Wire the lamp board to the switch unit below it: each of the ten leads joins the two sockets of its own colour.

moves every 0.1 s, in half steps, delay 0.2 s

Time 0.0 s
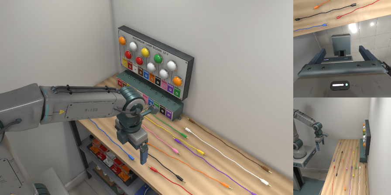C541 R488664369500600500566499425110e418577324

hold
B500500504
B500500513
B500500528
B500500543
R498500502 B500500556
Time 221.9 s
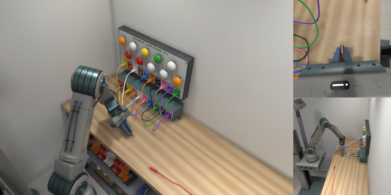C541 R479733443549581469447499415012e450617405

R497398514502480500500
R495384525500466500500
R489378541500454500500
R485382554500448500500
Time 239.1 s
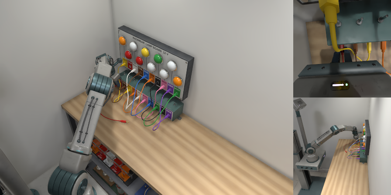C541 R455727535525593526574499433012e451648436

R500498498498500500500
R498498498
hold
hold
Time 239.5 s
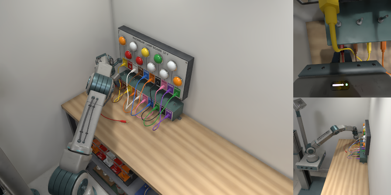C541 R455727535525593526574499433012e451648436

R498498498500500500515
hold
hold
hold
R495486493
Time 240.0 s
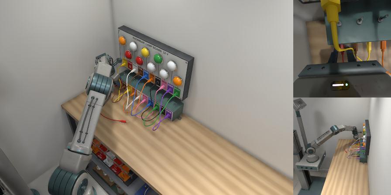C541 R454727535525593526574499433027e450648436

R489458483
R481422474500500502500
R480394467497500504500e502450464
R485380462492506507500
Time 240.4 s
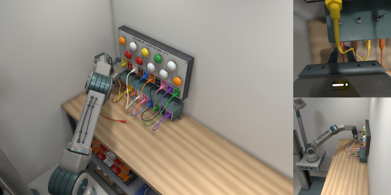C541 R453724534525593525574498433027e450645435

R495374456490516508500
R504388442492526509500
R517410420494532507500
R534444399495538503500
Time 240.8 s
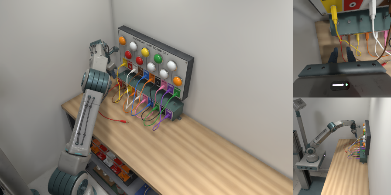C541 R450701526522595521571499430027e449635427

R543476382498546500500
R545506373501552494500
R548526369505554487500e483436405
R545540375506554479500e474450421
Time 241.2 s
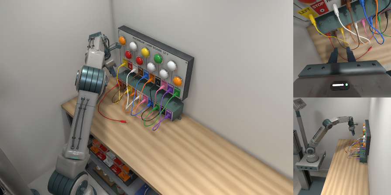C541 R455688507524596513551499414027e449622413

R542554380506552471500e469464442
R537570391505550468500
R532590407500548469500
R525602428499542475500
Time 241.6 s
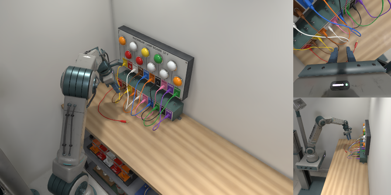C541 R464696482540591506516500401027e444611396

R516606452498534481500
R508594471498524489500
R503580486499514496500
R501552494500506498495
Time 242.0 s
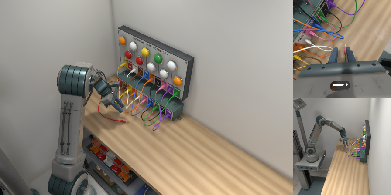C541 R469712467555584494489500401027e442613401

R500524498500502500500
hold
hold
hold
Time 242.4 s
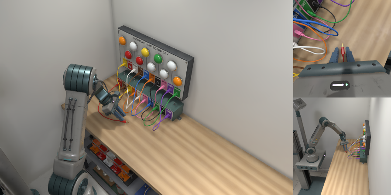C541 R470726465557581488480500402022e443617409

hold
R498508500500498500500
R498518500500496500500
R498526500
R500528500
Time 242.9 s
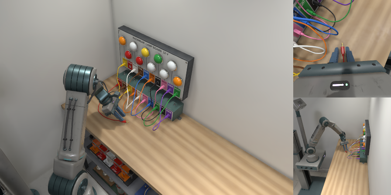C541 R469727465557582489481499402022e443617409

R500522500
R500514500
hold
hold
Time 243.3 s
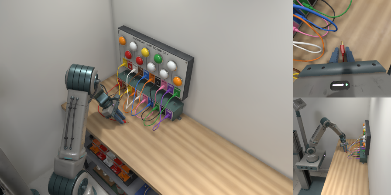C541 R469732465557582489482499402022e443619412

hold
R500500498500500500478
hold
hold
hold
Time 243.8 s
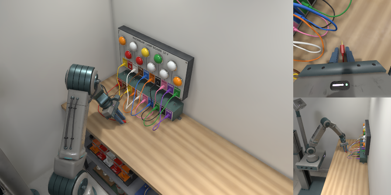C541 R469733465557582489482499402022e443620412

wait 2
R498468502500498500500
R494436507500494502500
R484402517503484507500
R471390529501472513500
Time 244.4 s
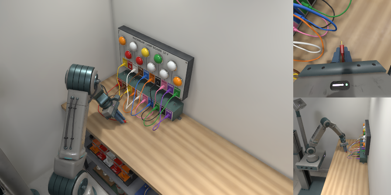C541 R469733465557582489482499402012e443619411

R457388548500462520500
R450398565499456524500
R449414585497450522500e515496487
R454426601497446516500
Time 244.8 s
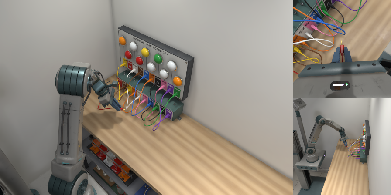C541 R464710470551586499500499400012e441611398

R469444616499446506500
R485460628503446496500
R505476632509446486500
R521488633514450481500
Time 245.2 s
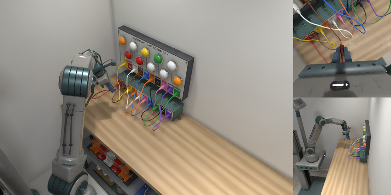C541 R455695490539591513534499406012e444612400

R535502626516456481500
R541512617514462482500
R547520598511472488500
R543520577507484495500
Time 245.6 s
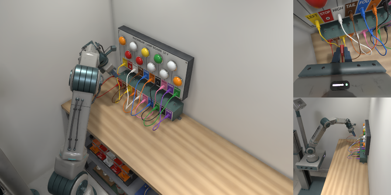C541 R457691513540587530561499421012e447620412

R536516551504492499500
R526510532
R515504515500500498500
hold
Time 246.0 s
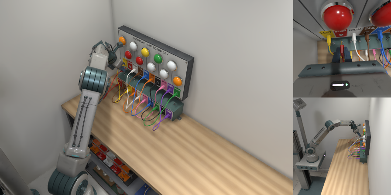C541 R466695531539582541574499432012e451629421

hold
hold
hold
hold
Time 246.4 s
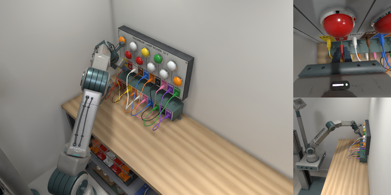C541 R469695534540582542574498433012e451631423

R504500503
R507498506e509508504
R509500508
R509500508
R506498509
R506498509
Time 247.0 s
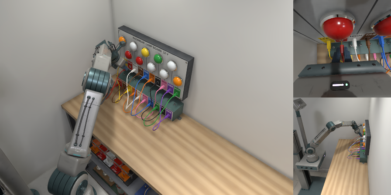C541 R470695535540582542574498433012e452632424

R509498508
R509498508
R511500508502500498500
R512498509
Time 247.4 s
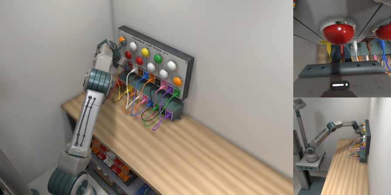C541 R471695536540582541574498433012e453634425

R512498509503500496500
R516498510505500497500
R518498510505500495500
R518498510505502495500
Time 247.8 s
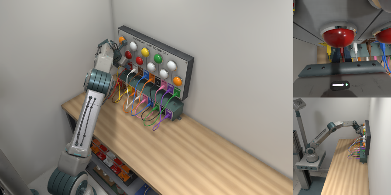C541 R472695537540582542574498433012e453635426

R522498511505502495500
R526498512507502495500
R524498511
R521498508505502497500
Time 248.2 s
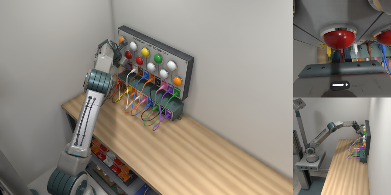C541 R472696538541581543574498433012e453636426

R517498508503502496500
R513498505
R510498502500502498500
R508498500
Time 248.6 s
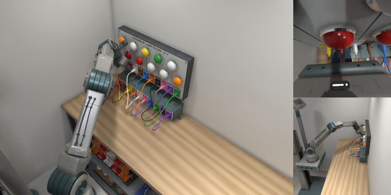C541 R472696538540581543574499433012e453635426

R504498499500500500500
R500498498498500500500
R500498498
hold
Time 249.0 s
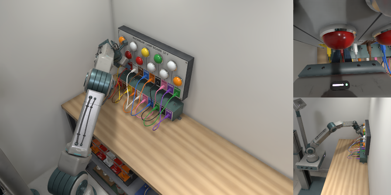C541 R473695538540581543574499433012e453635426

R500498498
hold
R498498498
R498498498500500500515
hold
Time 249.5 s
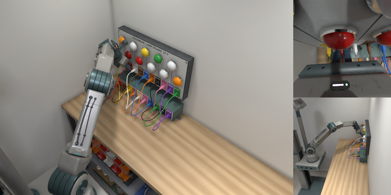C541 R472695538540582542574498433012e453635426

hold
R500500498
R494490491
R483470476
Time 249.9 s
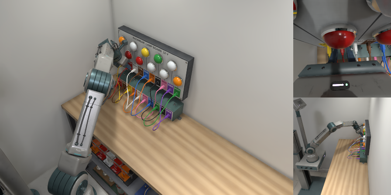C541 R472695538540582542574498433027e453635426

R466446458
R451432443
R441426432
R434428427e476440431
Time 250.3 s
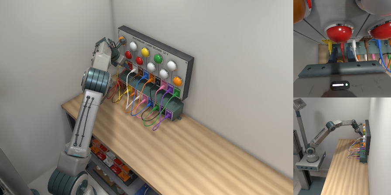C541 R469690534540581542574498433027e451630422

R431436422
R429442420
R429450422
R434458427
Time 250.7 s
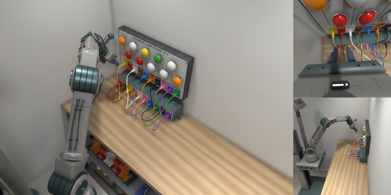C541 R457677522540581543574499433027e446618408

R447470440
R459478453
R474486470
R486494487
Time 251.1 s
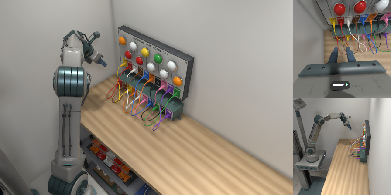C541 R442667505540581543574499433027e439609395

hold
hold
R502500500
hold
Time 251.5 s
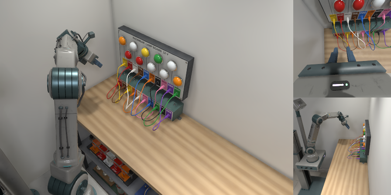C541 R439665501540582542574499433027e437608392

hold
hold
hold
hold
